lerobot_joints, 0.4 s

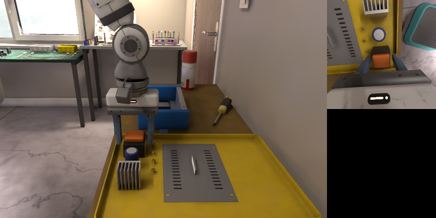R joints -23 48 105 0 28 -86, 540 208 38, -1 0 -100, -94 -34 1, 63. Torso joints 506. Camera 754 -218 332, -29 86 -41, 95 32 2
{"j1.pos": -23.5, "j2.pos": 47.9, "j3.pos": 105.0, "j4.pos": -0.2, "j5.pos": 27.5, "j6.pos": -86.5, "grip.pos": 57, "t1.pos": 506.3}

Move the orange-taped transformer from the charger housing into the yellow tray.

{"j1.pos": -23.5, "j2.pos": 43.3, "j3.pos": 106.0, "j4.pos": -0.1, "j5.pos": 31.0, "j6.pos": -86.5, "grip.pos": 57, "t1.pos": 506.3}
